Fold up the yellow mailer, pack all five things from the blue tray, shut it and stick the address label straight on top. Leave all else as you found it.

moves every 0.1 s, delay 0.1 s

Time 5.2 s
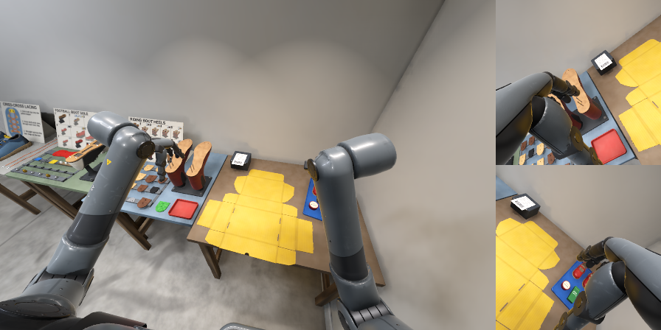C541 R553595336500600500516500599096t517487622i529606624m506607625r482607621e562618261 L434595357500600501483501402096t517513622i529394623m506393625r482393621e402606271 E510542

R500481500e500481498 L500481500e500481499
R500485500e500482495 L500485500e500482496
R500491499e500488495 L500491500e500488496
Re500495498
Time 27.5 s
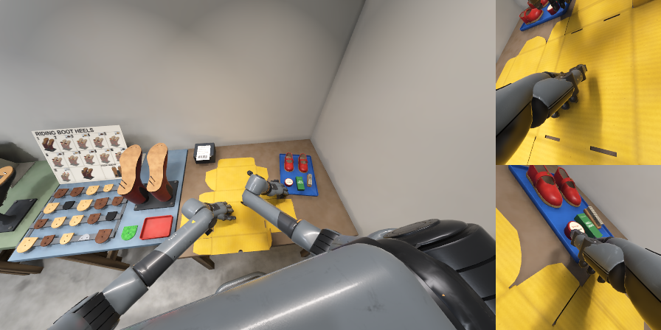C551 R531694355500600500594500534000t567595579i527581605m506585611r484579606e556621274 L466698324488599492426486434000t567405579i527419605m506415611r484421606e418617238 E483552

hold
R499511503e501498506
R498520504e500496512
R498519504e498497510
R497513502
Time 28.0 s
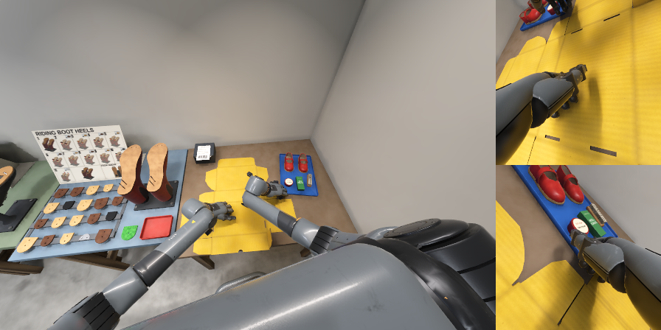C551 R531699355500600500594499534000t567595579i527581605m506585611r484579606e555620278 L466698324488599492426486434000t567405579i527419605m506415611r484421606e418617238 E483552

R494507501
R491504501
R492503501m500499501
R494501501499500502500e502499502
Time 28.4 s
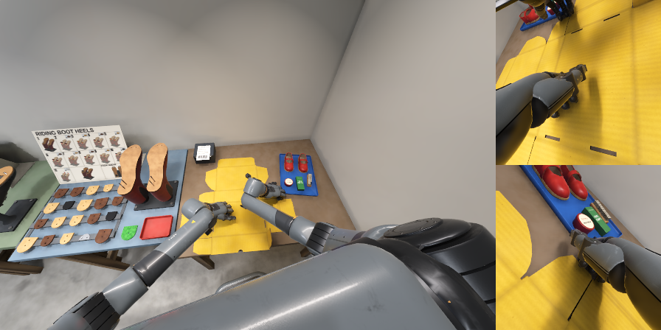C551 R529701356501600500594499533000t567595579i527581605m506587610r484579606e553620279 L466698324488599492426486434000t567405579i527419605m506415611r484421606e418617238 E483552

R495496502498500505500m500496501
R496490503497499508500
R495484502497499510500m500493500
R494480502496500511500m500492500
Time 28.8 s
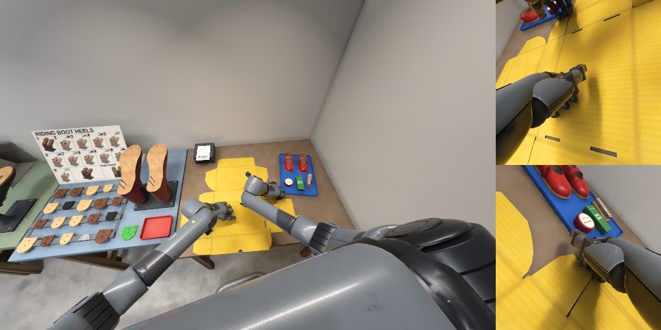C551 R528698355493600498594507533000t567595579i527581605m506590612r484579606e557620277 L466698324488599492426486434000t567405579i527419605m506416611r484421606e417617238 E483552

R490477502496500511500m500491499
R486476502497499510500m500490498
R481477501497499509500m500488498 L496514495
R476480501497499508500m500488498
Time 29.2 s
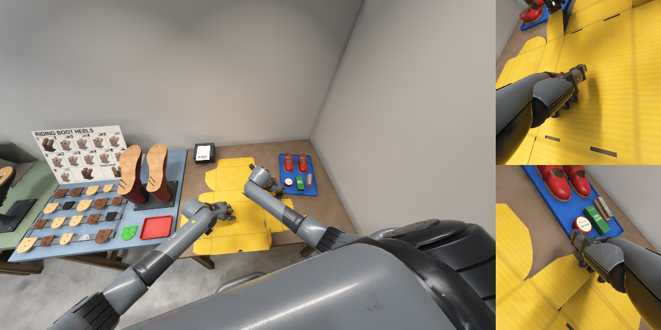C551 R525688355481598494592520532000t567595579i527581605m506590612r484579606e559621275 L466698324488599492426486434000t567405579i527419605m506416611r484421606e417617238 E483552

R471484500497499507500m500488499e492500504
R469490499497499505500e494499508
R470498497499495502500e494499507
R472504495500490498500m500501502e493499505
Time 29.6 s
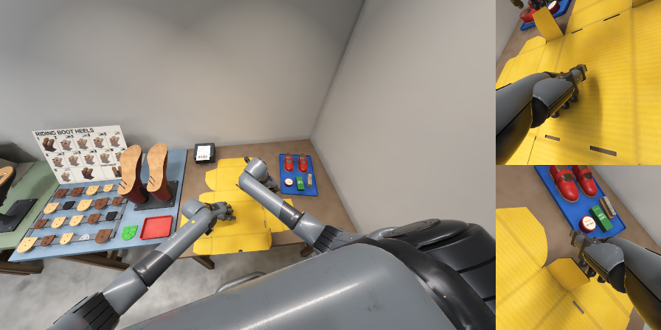C551 R515680355473596491590529533000t567595579i527581605m506577608r484579606e557620277 L466698324488599492426486434000t567405579i527419605m506415611r484421606e418617238 E483552

R476511493502484495500m500504503 L497514496
R479517494504479493500m500506502
R480522499505473493500m500506501e498499501
R481526503505470494500i500499499m500505500
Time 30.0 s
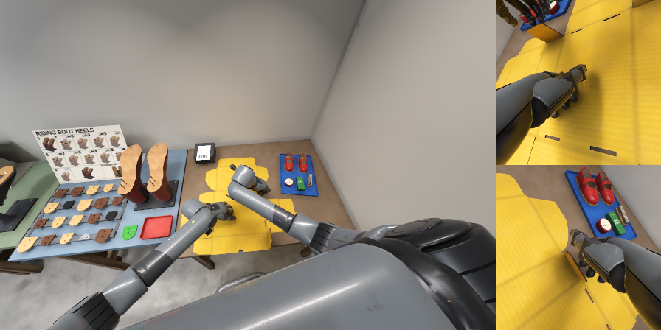C551 R504684351484598489580519557000t567595579i527582605m506581611r484579606e555620279 L466698324488599492426486434000t567405579i527419605m506415611r484421606e418617238 E483552

R484527500506469495500
R488525496507471495500
R492523494506478497500
R495521496504486498500
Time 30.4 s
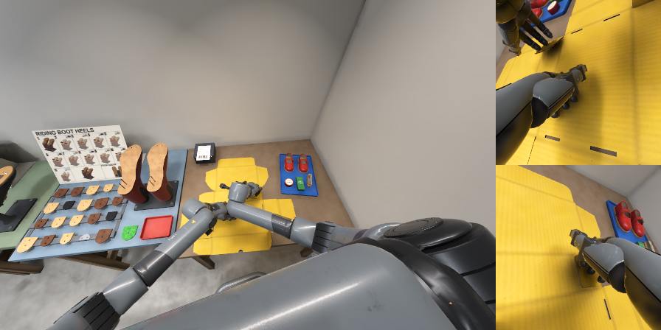C551 R498694350496600493552508585000t567595579i527581604m506585611r484579606e557619280 L466698324488599492426486434000t567405579i527419605m506415611r484421606e418617238 E483552

R497515499502493499500
R498507500500498501500
R500490502498503502500
R504471504497508502500m500501504e510500500
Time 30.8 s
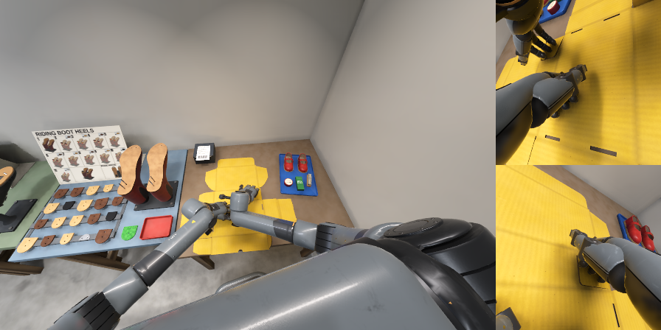C551 R497698350499600498540502591000t567595579i527581604m506585609r484579606e558620279 L466698324488599492426486434000t567405579i527419605m506415611r484421606e417617238 E483552

R514459508496515502500m500500502e510499500 L496514495
R523458509495521503500i500500501e507500498
R531464508495525503500m500499499e505500495 L497514496
R538471505496527502500e506501492
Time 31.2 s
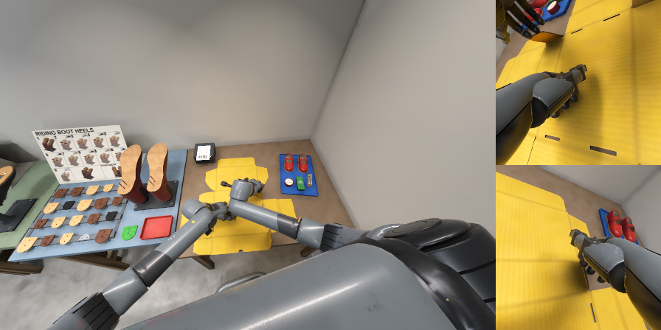C551 R504681351494600494561509578000t567595579i527581605m506585612r484579606e562619278 L466698324488599492426486434000t567405579i527419605m506415611r484421606e417617238 E483552

R549485496496526503500m500500499e515503482
R559497487496524504500e524503472
R562503480496523505500e526501466
R558506477496520504500e524499465
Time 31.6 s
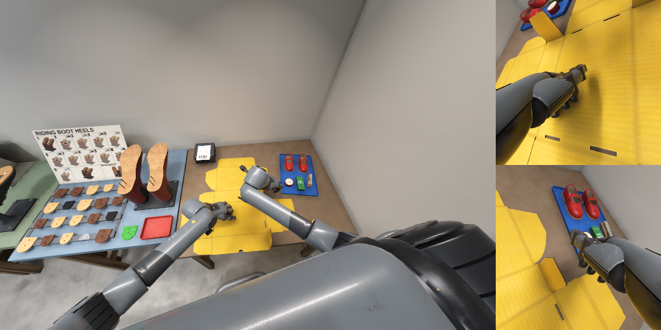C551 R526675347485599492585517550000t567595579i527581605m506585611r484579606e572620267 L466698324488599492426486434000t567405579i527419605m506415611r484421606e418617238 E483552

R546509477497513503500e521497468
R533511479499507501500
R529512480499505500500
R527515481499504501500
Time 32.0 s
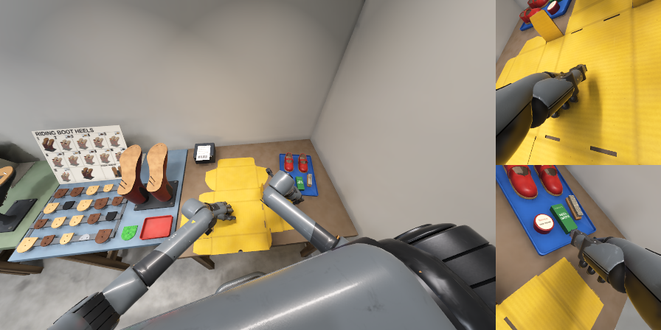C551 R545679337479597493591522534000t567595579i527581605m506585611r484579606e579619253 L466698324488599492426486434000t567405579i527419605m506415611r484421606e418617238 E483552

R522529485499504501500
R514540490499504501500
R506529496e500500498
R501510501500501500500
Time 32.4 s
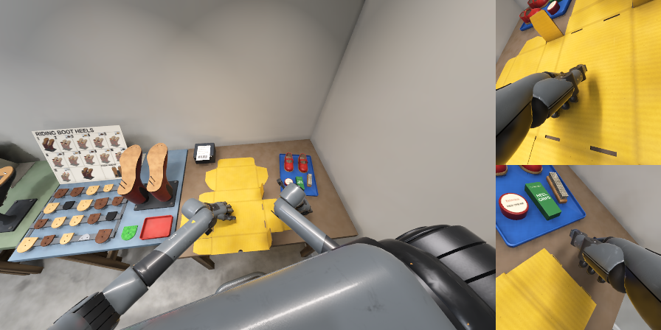C551 R553690331477597493593524528000t567595579i527581605m506585611r484579606e581618248 L466698324488599492426486434000t567405579i527419605m506415611r484421606e417617238 E483552

hold
hold
hold
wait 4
R499511502
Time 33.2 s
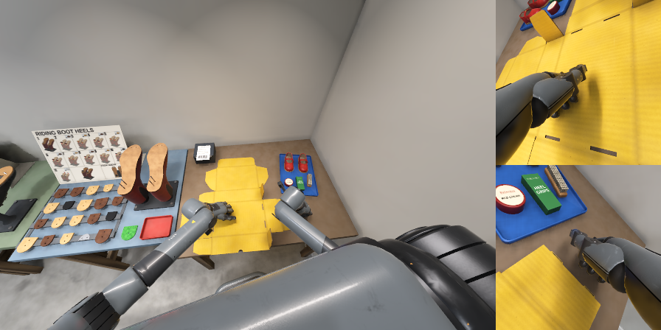C551 R553692331477597493593524528000t567595579i527581605m506585611r484579606e581618248 L466698324488599492426486434000t567405579i527419605m506415611r484421606e418617238 E483552

R499520502
R497519501
R494513501 Lm500488505
R490507501
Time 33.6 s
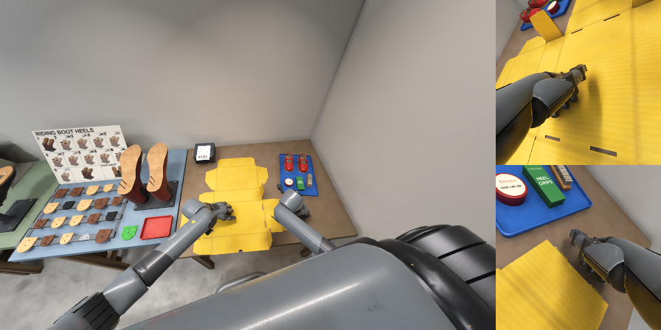C551 R552698330477597493593524528000t567595579i527581605m506585611r484579606e579619250 L466698324488599492426486434000t567405579i527419605m506415611r484421606e418617238 E483552

R487504501
R489503501
R492502501
R494499502m500496501
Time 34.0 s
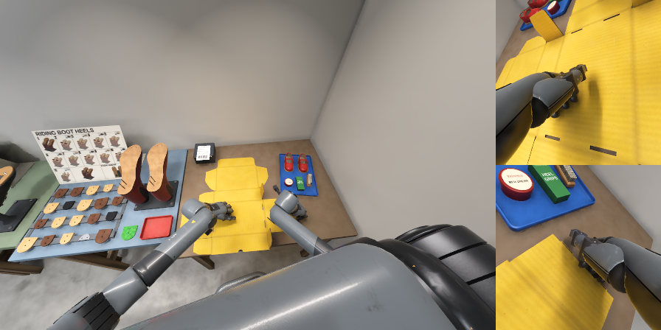C551 R549699330478597494593523527000t567595579i527581605m506589610r484579606e577620250 L466698324488599492426486434000t567405579i527419605m506415611r484421606e417617238 E483552

R494495502 L497514496m500488506
R494490502m500493500 Lm500488506
R493486502m500491500
R490483502499499503500m500490499e503499499
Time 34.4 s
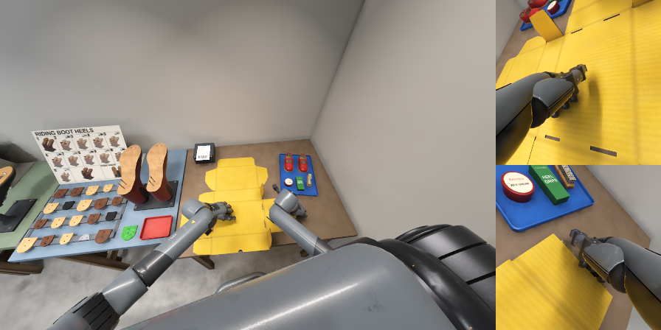C551 R548695330477597493593524527000t567595579i527581605m506591612r484579606e577619249 L466698324488599492426486434000t567405579i527419605m506415611r484421606e417617238 E483552

R487481502499499505500m500488498e503499499
R484481502498499507500m500486498e500499498
R481482502497499509500m500486497e498500498
R479485502497499511500m500485498e497501498
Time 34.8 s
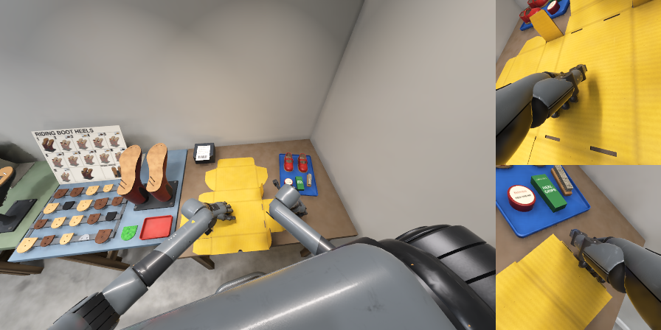C551 R545686330472596492592530527000t567595579i527581605m506589611r484579606e578619249 L465698324488599492426486434000t567405579i527419605m506415611r484421606e417617238 E483552

R482489501497499511500e498502497
R503495502498500505500e504499497
R525501503500500497500m500498502e511495496
R534515504502500492500m500505502e512494497 L497514496
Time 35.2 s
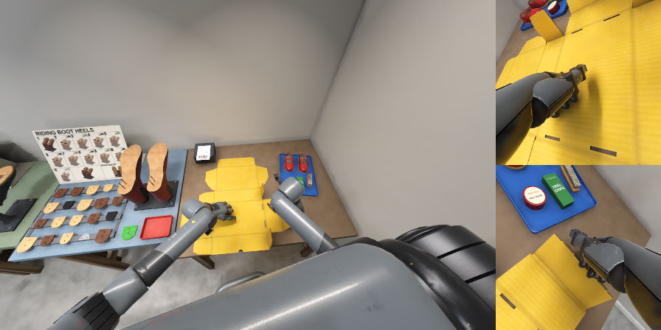C551 R544681330464592489589538526000t567595579i527581605m506576609r484579606e580618247 L467698324489599492426486434000t567405579i527419605m506415611r484421606e418617238 E483552

R529529503503500490500m500508501e507497501 Lm500489506
R514537502502500492500m500508501e499501504
R499538502502500494500e492504507
R485526501
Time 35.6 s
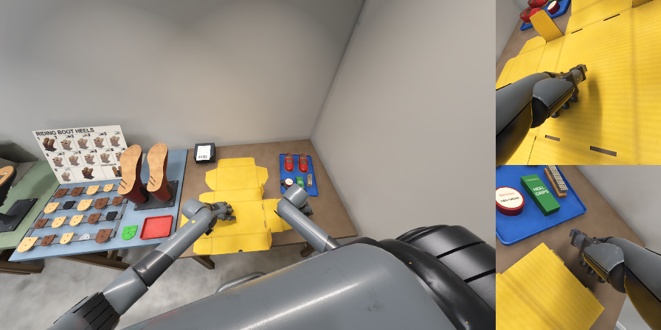C551 R554694330475597492593526528000t567595579i527581605m506584611r484579606e580618249 L466698324488599492426486434000t567405579i527419605m506415611r484421606e417617238 E483552

R476509500
R477493500
R481483500
R482474501498500504500i500499499
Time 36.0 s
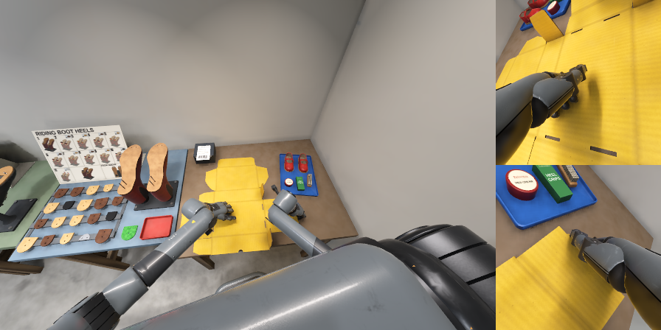C551 R546696330477597494593524527000t565596579i527583606m506585611r484579606e576620249 L466698324488599492426486434000t567405579i527419605m506416611r484421606e418617238 E483552

R481468501497499508500t501499501
R478466501496499512500t502499501i500497498e499500497
R473467501494499515500i500497499e496501500
R469469501494499516500t501500500i500497499e490503502
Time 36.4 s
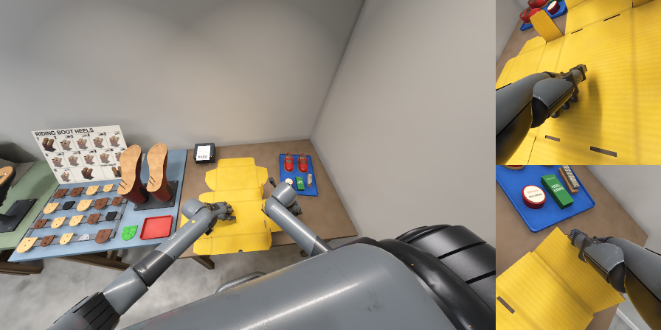C551 R538683329467594491590534527000t567595580i527582605m506585611r484579606e575620248 L466698324488599492426486434000t567405579i527419605m506416611r484421606e418617238 E483552

R464471501495499515500t499500500e486505502
R461476500496500512500e483505505 L496514495
R460482500497500508500i500498500 L497514495
R460491499498500504500i500498501e485504510
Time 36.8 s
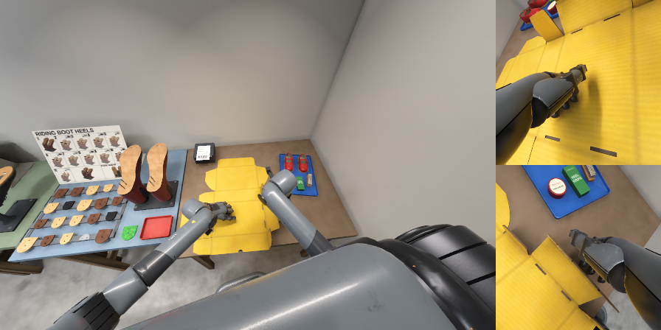C551 R523670328448584485581554524000t567595580i527581604m506585611r484579606e569622249 L466698324488599492426486434000t567405579i527419605m506415611r484421606e417617238 E483552

R461500499499499502500i500499501e493502516
R466508500i500501501e494502514
R474510500i500502500e495501512
R490496501500500499500e500500509
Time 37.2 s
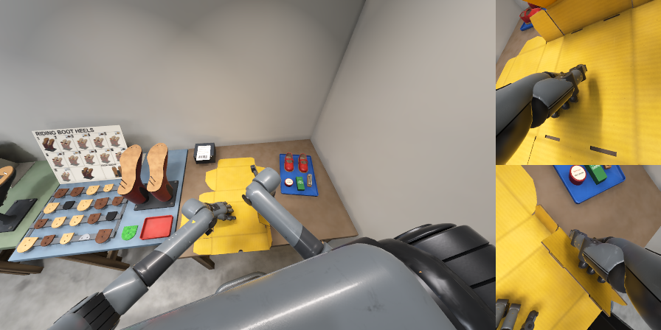C551 R505669327445582484579557524000t567595580i527580605m506584611r484579606e564623256 L466698324488599492426486434000t567405579i527419605m506415611r484421606e418617238 E483552

R506479502501500496500e504499505 L497511496495499503500
R514471503501500495500e506499504 L497496496495495503500
R515473503502498494500 L497480497496489503500m500488505
R505485500504488493500 L497477501498480502500m500491503
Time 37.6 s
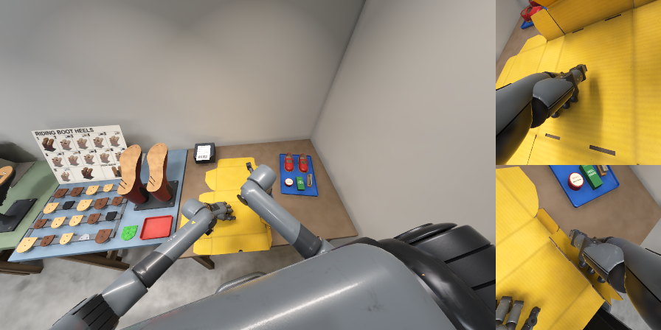C552 R508660327450585485582552525000t567595580i527581605m506585611r484579606e567623257 L465696322488599489430484430000t567405579i527419605m506407616r484421606e417617234 E483552

R493497495506477492500 L496482503500472501500m500504498
R488503493507472491500 L495489504501468500500m500509497
R489505493508472491500 L493492506502467500500m500509497
R491507495508472492500e518491516 L492494508502468500500m500506496
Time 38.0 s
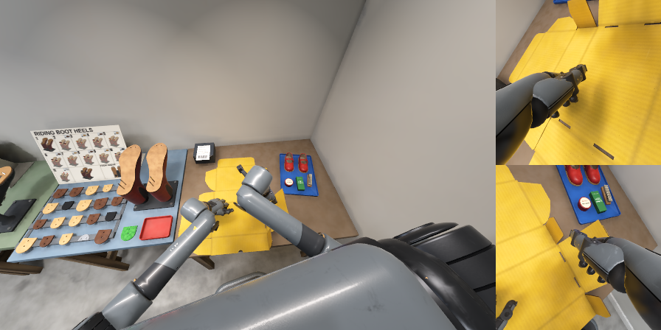C552 R507659325465592480576540551000t567595580i527581605m506585611r484579606e571621262 L464689323493599485459484410000t567405579i527419605m506409615r484421606e423620228 E483552

R493509496507471492500e518490517 L491495509503468501500m500504497
R496510498506472492500e517490516 L490496510503468501500e518504498
R497510498506472494500e518489514 L489498510502468501500e503500508
R499511499504470497500 L488498511502467500500e496498515
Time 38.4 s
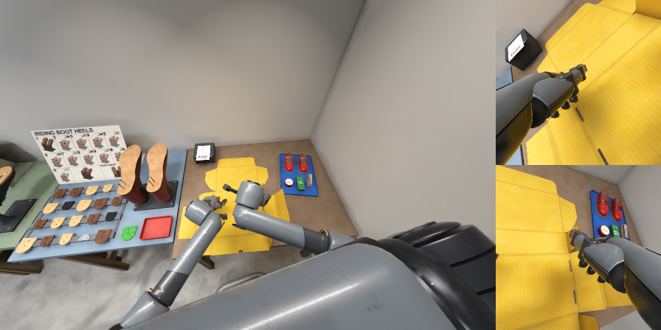C552 R504662323487597481551523583000t567595580i527581605m506585611r484579606e578617269 L460686327500599487506487401000t567405579i527419605m506415611r484421606e433623224 E483552

R501513500501470499500 L487499512502467500500e494496520
R503516501500470500500 L485500516500468499500e493494527
R505518501499470501500 L480501522499468498500e492492535
R507519501499470501500 L477501526498468498500e493489540
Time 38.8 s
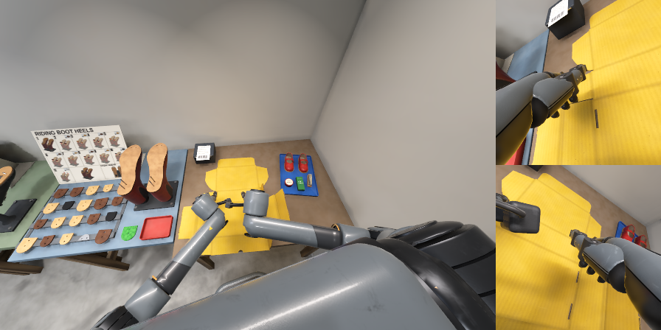C552 R505669323501598481503519598000t567595580i527581605m506585611r484579606e590609275 L454686334508599490558487419000t567405579i527419605m506415611r484421606e430621237 E483552

R507520501500470501500 L474501528498468498500e496486542
R507522501500470501500 L476501527498468497500e507486539
R507523501499470501500 L479503522498469497500e517488534
R507526502499469502500 L487509515498472498500e521489529
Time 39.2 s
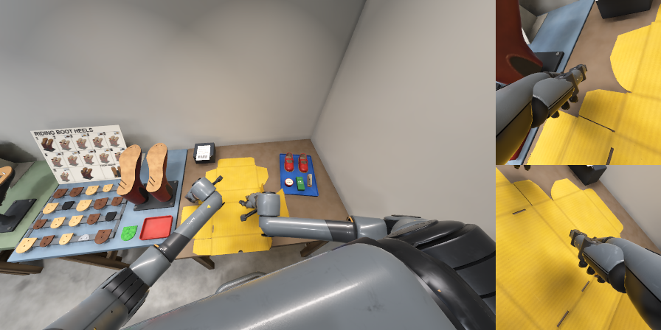C552 R509678323509598483459519589000t567595580i527581605m506585611r484579606e598601280 L444687345517598493588481457000t567405579i527419605m506415611r484421606e433615254 E483552

R508529504499470502500 L493515508499478499500e520490523
R508532506500470501500 L497511503500487500500
R508532507500472501500 L499504500500496500500
R505521505500483501500
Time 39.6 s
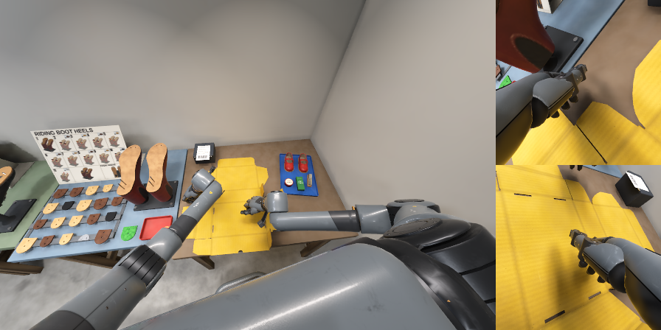C552 R512692325516598488423520561000t567595580i527581605m506585611r484579606e596596289 L440691348521598496596479483000t567405579i527419605m506415611r484421606e438612260 E483552

hold
hold
R500499500500500500500
R500500500
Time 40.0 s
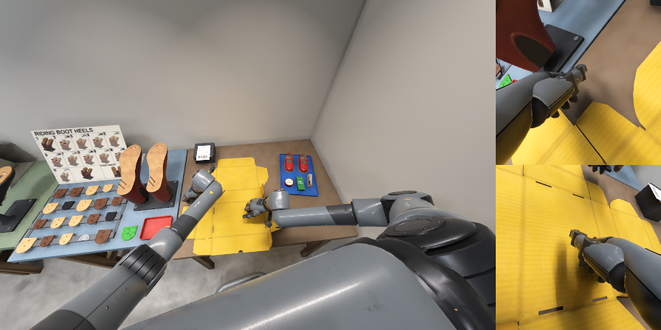C552 R513695327516598490417519553000t567595580i527581605m506585611r484579606e596596290 L440691349521598496596479482000t567405579i527419605m506415611r484421606e438612261 E483552

hold
hold
hold
R500499499
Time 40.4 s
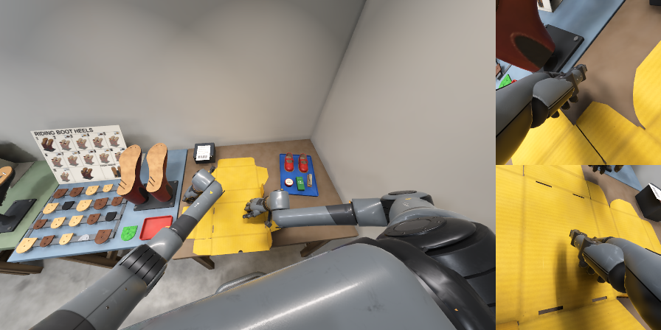C552 R513695326516598490417519553000t567595580i527581605m506585611r484579606e596596290 L440691348521598496596479482000t567405579i527419605m506415611r484421606e438612260 E483552

R500499498
R500499498
hold
hold
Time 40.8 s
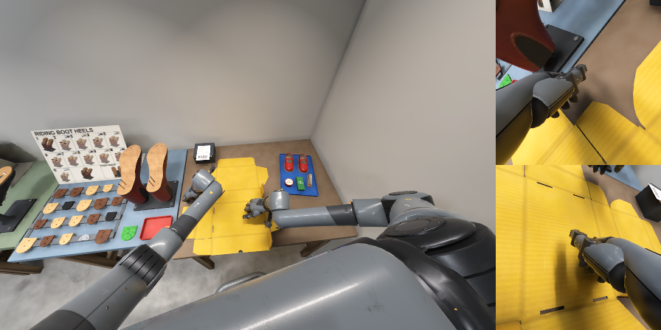C552 R513695326516598490417519553000t567595580i527581605m506585611r484579606e596595290 L440691349520598496596479482000t567405579i527419605m506415611r484421606e438612260 E483552

R500501500 L500502500
R500507500 L500510500
R500514500 L502517501
R499515500 L504517501
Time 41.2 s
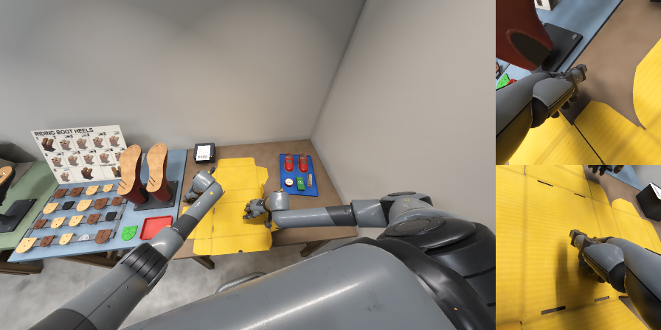C552 R513697326516598490417519553000t567595580i527581605m506585611r484579606e596596290 L440694349520598496596479482000t567405579i527419605m506415611r484421606e439611261 E483552

R499513500 L505512500
R501513498 L509506501
R501513497m500505503 L512502502e505497505
R501513497497500498500m500507504 L510501502e500498503
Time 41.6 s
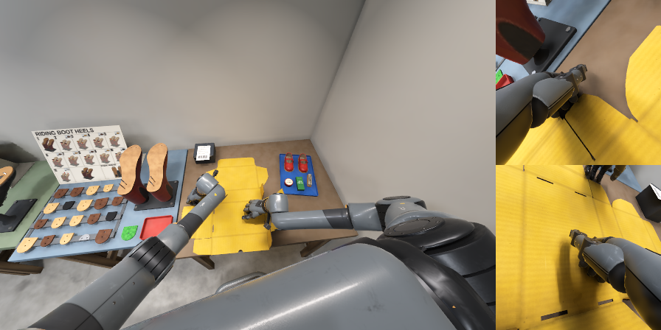C551 R512699328514599493417516553000t567595580i527581605m506580608r484579606e594599289 L443699350520598496596479482000t567405579i527419605m506415610r484421606e443610265 E483552

L506500503e497500501
Rm500509505 L504496503500500499500m500504500
Rm500510506 L504491503m500506500
Rm500512506 L505486503
